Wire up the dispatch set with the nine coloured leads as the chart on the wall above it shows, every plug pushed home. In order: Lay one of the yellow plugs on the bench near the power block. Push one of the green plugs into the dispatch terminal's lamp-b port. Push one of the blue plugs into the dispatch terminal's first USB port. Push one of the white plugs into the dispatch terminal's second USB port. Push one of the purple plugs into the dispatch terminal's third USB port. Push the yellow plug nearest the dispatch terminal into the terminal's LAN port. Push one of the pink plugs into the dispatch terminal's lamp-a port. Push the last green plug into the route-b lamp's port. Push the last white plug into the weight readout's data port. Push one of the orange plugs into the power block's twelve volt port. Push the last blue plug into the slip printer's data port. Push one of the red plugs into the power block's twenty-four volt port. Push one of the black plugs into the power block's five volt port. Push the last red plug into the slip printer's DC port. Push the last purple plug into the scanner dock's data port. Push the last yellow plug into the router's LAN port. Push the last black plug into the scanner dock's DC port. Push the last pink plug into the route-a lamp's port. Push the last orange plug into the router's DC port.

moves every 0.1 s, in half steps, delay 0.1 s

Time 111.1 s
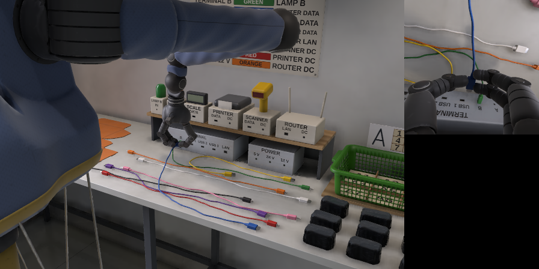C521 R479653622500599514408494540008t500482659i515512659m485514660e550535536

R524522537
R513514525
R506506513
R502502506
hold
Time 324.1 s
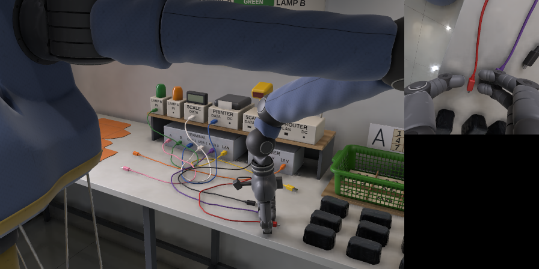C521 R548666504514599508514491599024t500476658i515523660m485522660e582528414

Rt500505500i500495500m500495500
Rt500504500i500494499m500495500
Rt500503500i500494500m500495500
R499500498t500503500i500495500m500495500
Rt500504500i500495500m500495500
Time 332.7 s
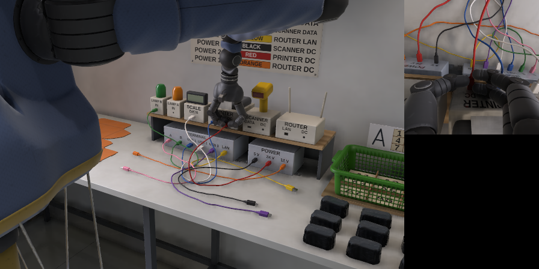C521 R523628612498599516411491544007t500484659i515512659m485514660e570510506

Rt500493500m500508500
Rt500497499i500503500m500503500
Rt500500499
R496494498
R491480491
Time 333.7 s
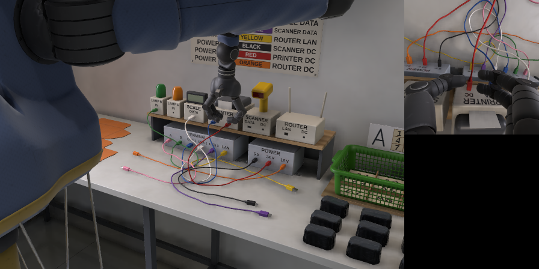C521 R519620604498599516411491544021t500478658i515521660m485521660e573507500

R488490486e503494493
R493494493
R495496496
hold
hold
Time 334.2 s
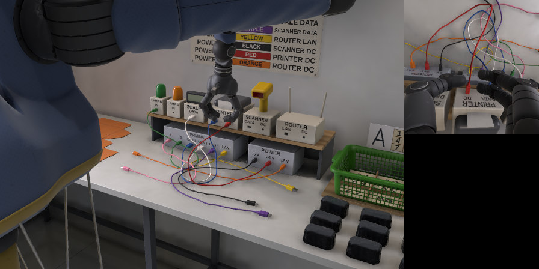C521 R517619601498599516411491544021t500478658i515521660m485521660e573505499

hold
R488494479500502500500
R480492458500504500500t500496500i500504500m500504500
R486492434499516498500
R499496422499526498500e519500450
R511500421497534500500
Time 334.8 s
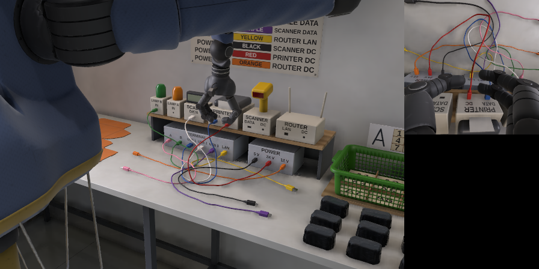C521 R515618591500599515415492552027t500475658i515524660m485524660e576505491

R521500429497536500500t500499500
R523504432497538500500
R522506433497538500500e516504447
R523514432497538500500e511490453
R523520432497538500500e509486454
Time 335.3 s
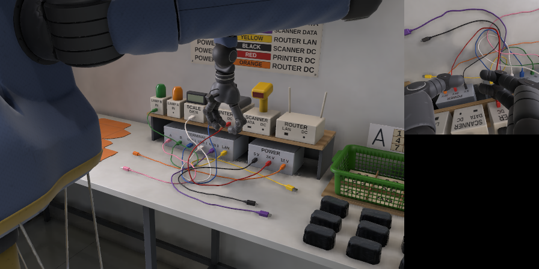C521 R521620572505599514437492577029t500473658i515525660m485525660e580505477

R523526432497538500500
R523532432497538500500
R525534431497538500500
R525534431497538500500
R522534431497538500500
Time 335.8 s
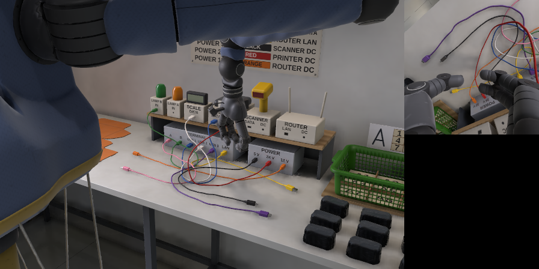C521 R529628553509599509469494595029t500473658i515525660m485525660e583509464

R523532432497538500500e508520445
R524532434497538500500e506516447
R523534432497538500500
R523534432497536500500
R523534432497536500500
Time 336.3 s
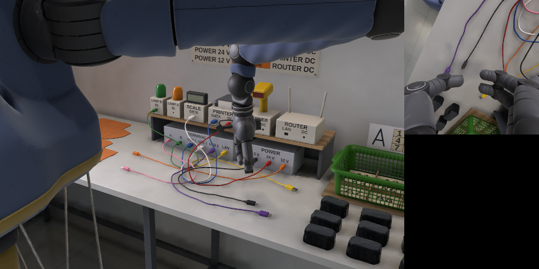C521 R536639535510599503504496600029t500473658i515525660m485525660e585515449

R524536434498538501500
R521542436498536501500
R516552450499528498500
R512562465499518498500
R505550482500510500500
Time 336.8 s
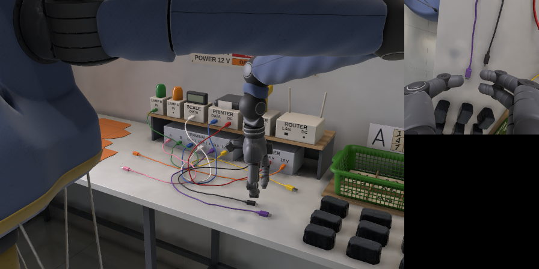C521 R542652519510599499534498594029t500473658i515525660m485525660e585522438

R500532493
R496516498
R499508498
hold
R497498500
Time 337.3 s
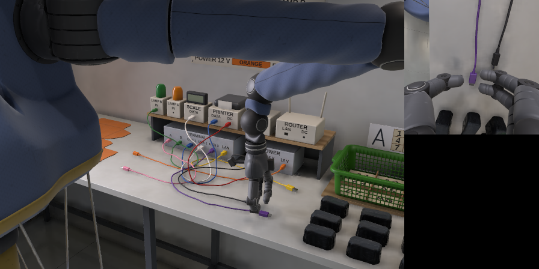C521 R543659518510599498537498593029t500473658i515525660m485525660e585524438

hold
hold
R497496500
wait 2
R500502500503494498500
R504510502507490495500
R504516502507490495500
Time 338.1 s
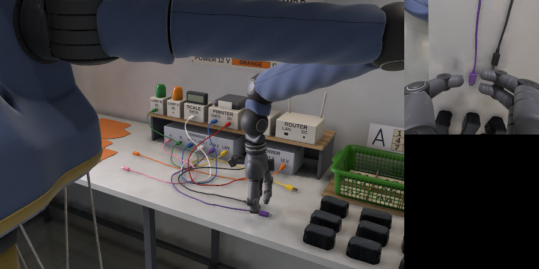C521 R544660518511599500534496594029t500473658i515525660m485525660e585525436

R503520500505492497500
R500520500504494499500
R497518500
R497512500
R497506500
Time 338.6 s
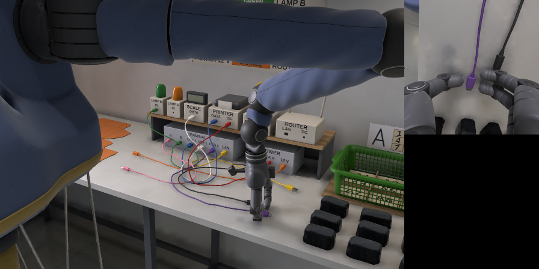C521 R544666519512599504529492595029t500473658i515525660m485525660e585528436

hold
hold
Rt500500501
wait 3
R499498498500498500500t500504501i500496500m500496500
Ri500495500m500495500
Rt500504500i500495500m500495500
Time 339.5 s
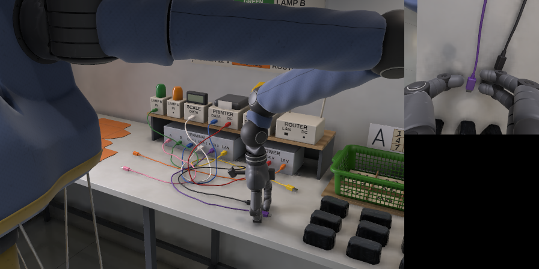C521 R545666518512599504528493596025t500476658i515523660m485523660e585528435

Rt500503500i500495500m500495500
Ri500495500m500495500
Rt500503500i500495500m500495500
Rt500503500i500495500m500495500
Rt500504500i500495500m500495500
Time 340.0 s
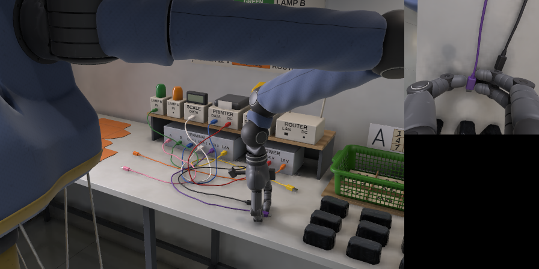C521 R545666518512599504528492596013t500480658i515516660m485516660e585528435

Rt500499500i500495500m500501500
Rt500499500i500499500m500499500
R497498500t500505498i500496498m500495498
Rt500511495i500493496m500490496
Rt500515492i500489494m500488494
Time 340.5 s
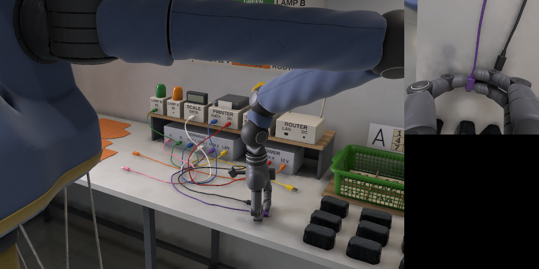C521 R545666518512599504528492596010t500481659i515512660m485514660e585528435

Rm500488494
hold
Rt500514492
Ri500490495m500487494
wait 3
R497488500
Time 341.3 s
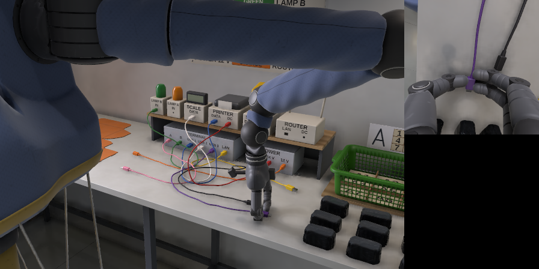C521 R545666518512599504528492596008t500482659i515511660m485514660e585528435

R496474501
R491452501
R489434505499498498500
R488422518499490498500
R491422533499482498500t500515491
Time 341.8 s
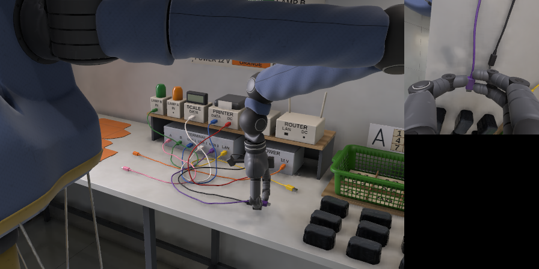C521 R543653520512599505525492596008t500482659i515510659m485514660e585524433

R489442547499472498500
R487466555499466498500e502478545
R487476558498464501500e503480549
R488476560498464501500e501486543
R487476558500462500500e500490542
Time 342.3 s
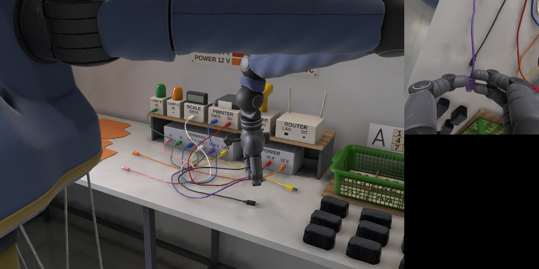C521 R540643535511599508495493600007t500482659i515511659m485514661e585519444

R486474556502462499500e498486543
R486474556500464500500
R486472556500464500500
R487472558502464499500
R487468558502464499500
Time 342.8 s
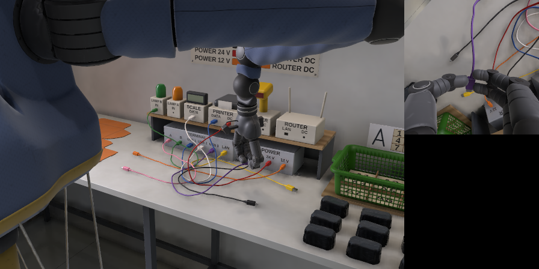C521 R537636550508599511461493592007t500482659i515511660m485514661e585515456

R487466558500464500500
R487468558500462500500
R486468556502462499500e492480540
R487466558502464499500
R487464558502464499500
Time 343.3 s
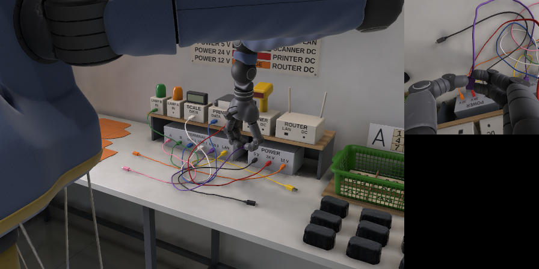C521 R534628567505599514432493573008t500482659i515511660m485514661e583509468

R486466556500464500500
R487466558500464500500
R490468559502464499500
R494484561502468499500
R501500560502474499500e486496546
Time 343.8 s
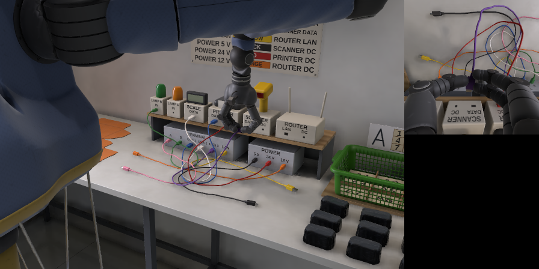C521 R532621583500599515412494547008t500482659i515511660m485514661e580506479

R513516560500484500500
R522524553
R521524537
R513514522502500499500
R505506511
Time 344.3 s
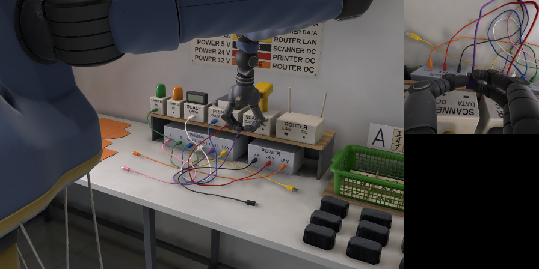C521 R537627595499599514409494540008t500482659i515511660m485514661e577507489

R501500504
R498498501502500499500
hold
hold
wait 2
R502494503498500501500
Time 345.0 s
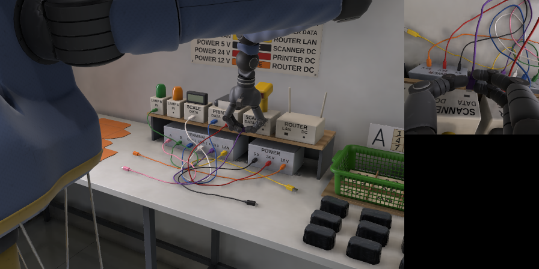C521 R537627596500599515409494540008t500482659i515511660m485514661e577508489

R506492508498500504500
R507492510497500507500
R506494508
R503498508
R500502507
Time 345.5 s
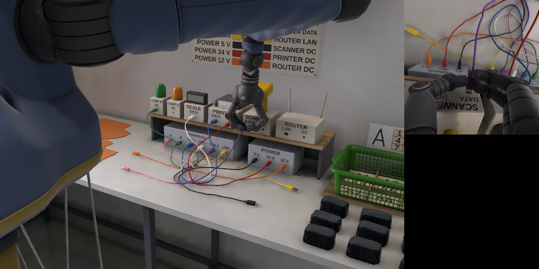C521 R539627598496599513409491540008t500482659i515511660m485514661e577508490

R499502506500500500500
R499502506
R501500504
R501498504t500515491i500489494m500486493
hold
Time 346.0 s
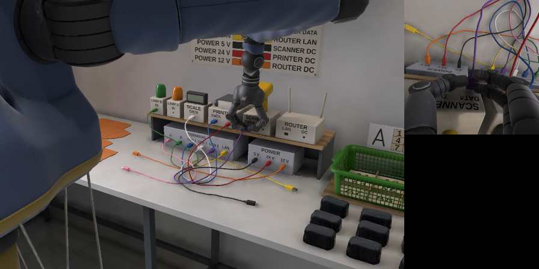C521 R540628600496599513409491540008t500482659i515511660m485514661e576509491

R500498503
R500498503
hold
hold
R500498503
Re497498507
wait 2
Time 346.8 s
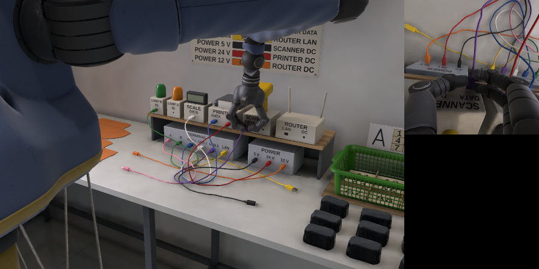C521 R540628600496599513409491540008t500482659i515511660m485514661e576508492

hold
hold
R500498503504500509500
R502498503508500514500
R502498503502500503500
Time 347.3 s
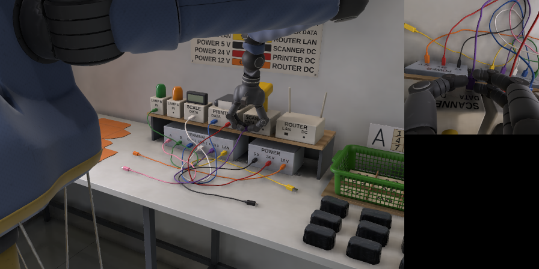C521 R540628600492599515409487540008t500482659i515511660m485514661e578510488

R501496504495500489500
R496496508489500481500
R497498510489500481500
hold
R502496506499500498500
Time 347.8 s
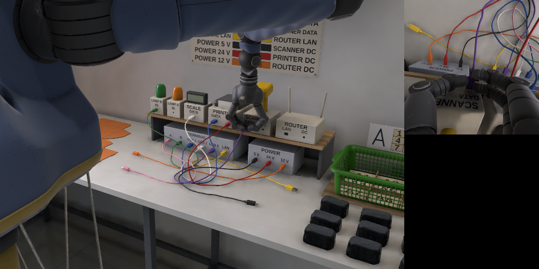C521 R540628600502600509408498540008t500482659i515511660m485514661e574507497

R505496507502500503500
R505496507502500503500
R504496509502500503500
R505498511503500505500
R504498509503500505500
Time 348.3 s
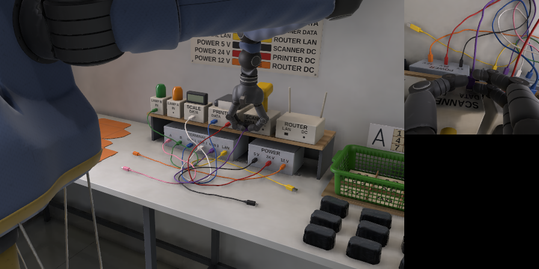C521 R541628601499599511408495540008t500482659i515510660m485514661e575508495

R502496506503500505500
hold
R503498508
hold
hold
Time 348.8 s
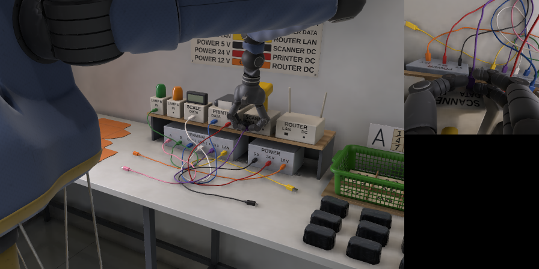C521 R541628601497599513409492540008t500482659i515511660m485514661e576509493

R503498508500500503500
hold
hold
R500496503
R497496500
Rt500510494i500495496m500492495
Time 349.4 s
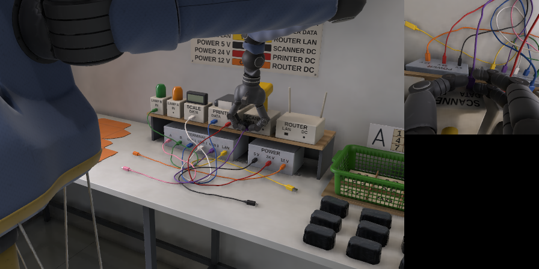C521 R541628601496599513409491540008t500482659i515511660m485514661e576509493

Rt500501497i500505499m500501498
Rt500494500i500511500m500508499
Rt500493500i500512501m500509500
R499496498t500493500i500510501m500509500
Rt500497500i500504500m500504500
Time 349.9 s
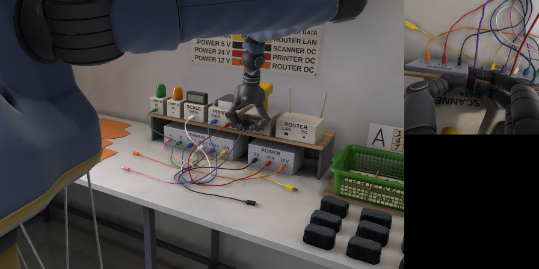C521 R541628602496599513409491540022t500477659i515521660m485521660e576509492

Rm500501500
R496494498m500499500e498496504
R491480491t500501500e499488498
R486466480
R477460464
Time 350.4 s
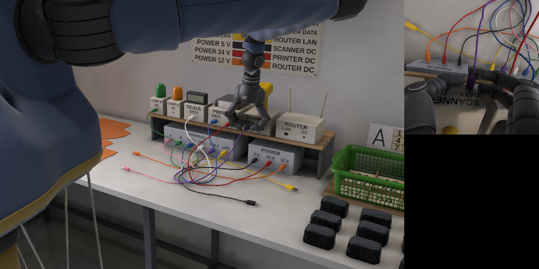C521 R540625600496599513409491540026t500475659i515523660m485523660e576506491

R469466453
R474474460
R482484474
R488490486
R493494493
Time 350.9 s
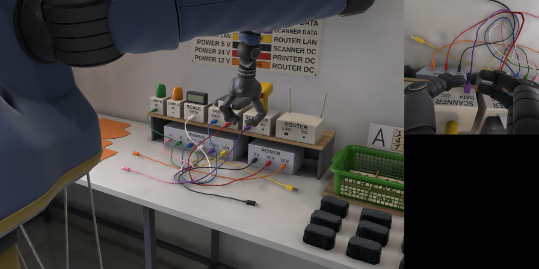C521 R535619591496599513409491540025t500476659i515523660m485523660e578504484

hold
hold
hold
R488494479500502500500
R481492462500506500500t500499500i500501500m500501500e506496477
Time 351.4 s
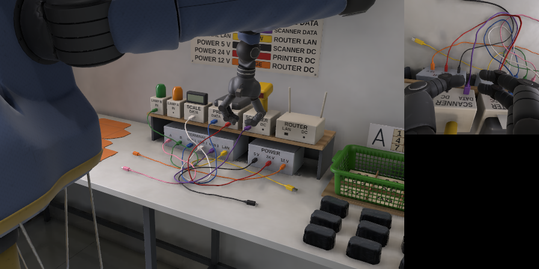C521 R534618589496599513409491540025t500476659i515523660m485523660e579504483

R487492453502516499500e507496468
R499494457500526497500e510508466
R513498466499532498500e510512469
R521500478499536498500e505508482
R525500483499536498500e505506482
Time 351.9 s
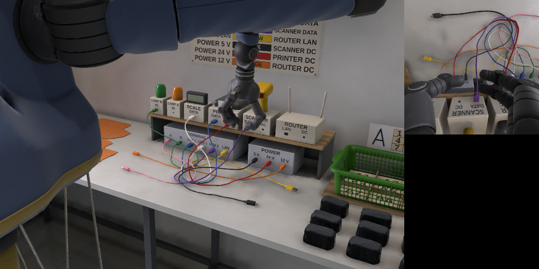C521 R536618579500599513421492561027t500475659i515524660m485524660e581504475

R525498483499536498500
R523498481499536498500
R523498481499536498500
R525500480499536498500
R525500480499536498500
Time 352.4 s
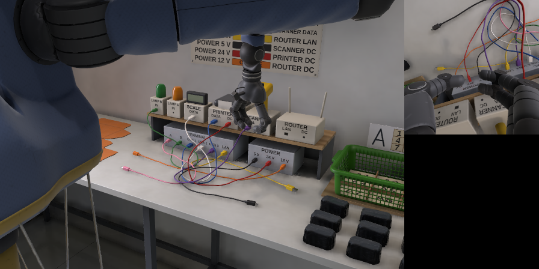C521 R543619575505599512447493584027t500475659i515524660m485524660e582506470

R525502480499536498500e502502489
R523506481499536498500
R525514483499536498500
R525524483499536498500
R525530480498536497500
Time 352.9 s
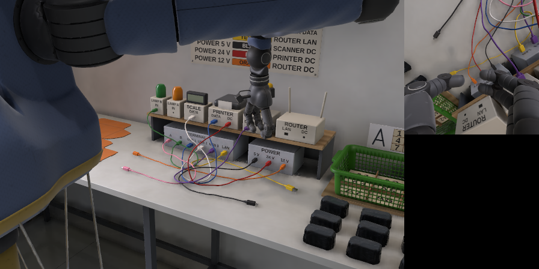C521 R551622570509599508478494597027t500475659i515524660m485524660e583508468

R525532480498536497500
R525532483499536498500
R523534481499536498500e502516496
R525532480499536498500e503514493
R525532480499536498500e502518496
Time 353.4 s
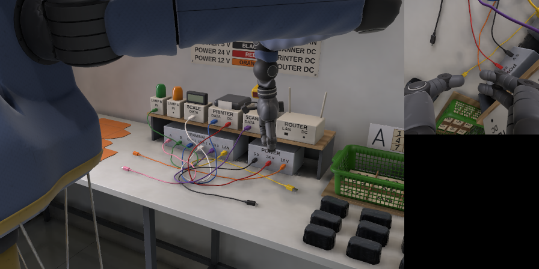C521 R558632565512599503512496599027t500475659i515524660m485524660e583512467

R526534482499538498500e502520496
R525534483499536498500e502520496
R525532483500536500500e500522497
R526532482500536500500
R526540482499534498500
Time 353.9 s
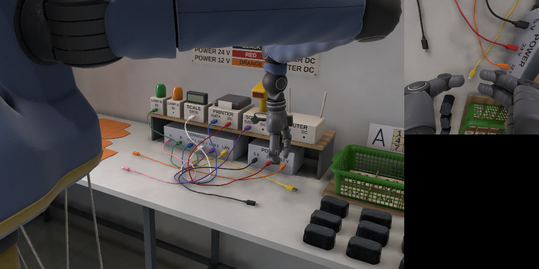C521 R566642560511599498545497589027t500475659i515524660m485524660e583517466

R525546487499534498500
R522554499500526500500
R519558509500514500500
R511546509e496518525
R506526508502502499500
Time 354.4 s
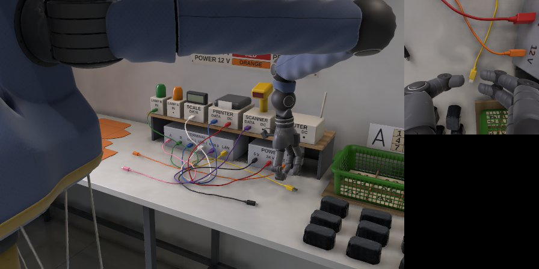C521 R572657560510599494562498579027t500475659i515524660m485524660e583524471

R501510504
R500504500
hold
R497498500
hold
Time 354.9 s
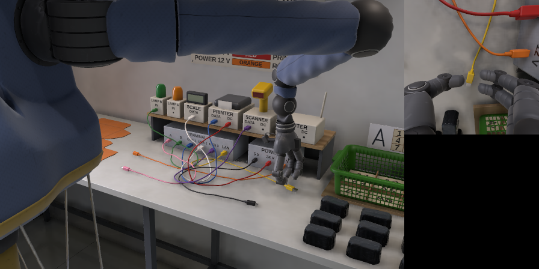C521 R573659561511599495562498578027t500475659i515524660m485524660e583524471

hold
hold
R499508498499498498500
R499520496
R498522497
R498518497
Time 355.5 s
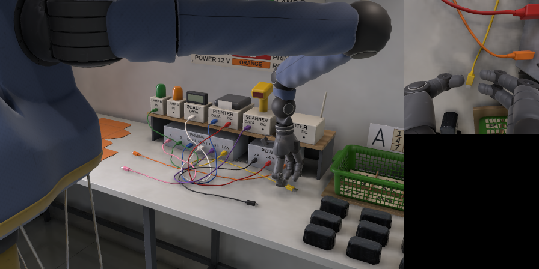C521 R573662561511599494561498579027t500475659i515524660m485524660e582526472

R496514498
R497510500
R497506500
R497504500
hold
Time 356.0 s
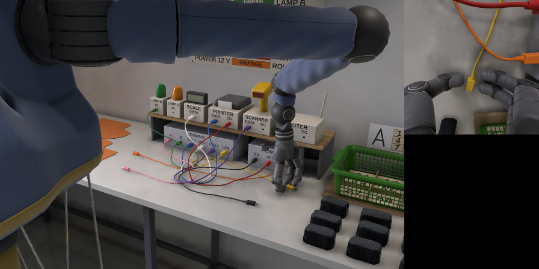C521 R573666561511599494562497579027t500475659i515524659m485524660e582528473

hold
Ri500501502
hold
Ri500501503
hold
Rt500499501
Ri500502503
hold
R498500494i500503503
Rt500504500i500498502m500496500
R498500494t500505500i500496501m500495500
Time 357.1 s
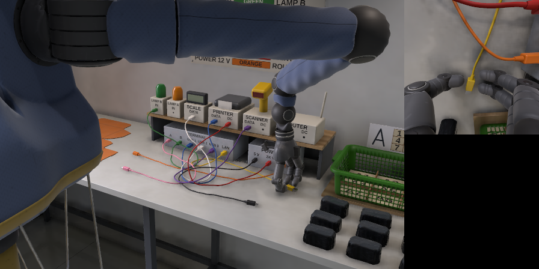C521 R573666561511599495562497579027t500474659i515523659m485524660e582528472

Rt500505500m500495500
Rt500504500i500496501m500495500
Rt500503500i500496501m500495500
Rt500503500i500496501m500495500
Rt500503500i500496501m500495500
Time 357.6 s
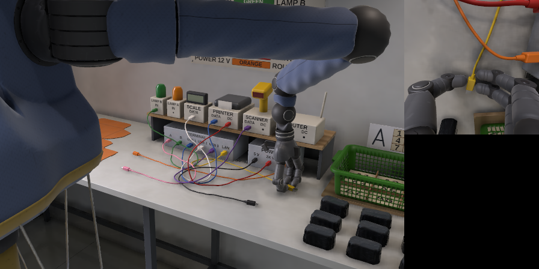C521 R573666560511599495562497579013t500481659i515517659m485516660e582528472

Rt500504500i500496501m500495500
Rt500499500i500496501m500501500
Rt500502498i500498499m500497498
R498500497t500508495i500494497m500492496
Rt500514492i500491495m500488494
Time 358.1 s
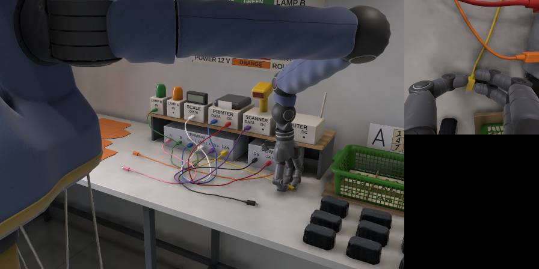C521 R573666560511599495562497579009t500482659i515514659m485514660e582528472

Rt500514492i500491496m500488494
Ri500491496
hold
hold
R497488500t500514492i500491496
